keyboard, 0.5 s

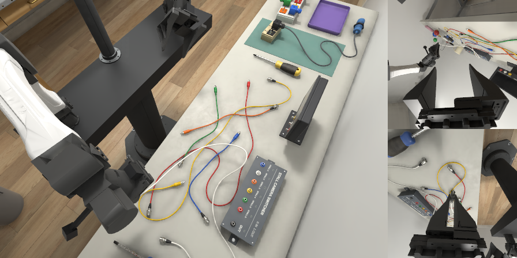R -177 576 108, 30 94 17, -63 6 78, 10. L -88 529 570, -2 31 -95, 78 60 18, 75. Camera 1511, -4 88 47, 100 4 0

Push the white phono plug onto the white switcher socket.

R> a38 f91 s37 x10
